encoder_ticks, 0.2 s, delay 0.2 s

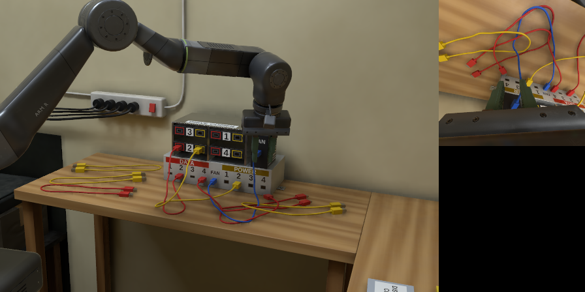R joints 52 55 41 15 79 -69, 487 -551 132, 26 7 -96, -27 96 0, 27. Torso joints 360. Camera -706 -683 494, 94 19 -27, 20 -98 2
2635,2669,2516,2214,2942,1261,27,360

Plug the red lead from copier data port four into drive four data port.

2648,2814,2358,2322,3009,1042,27,361
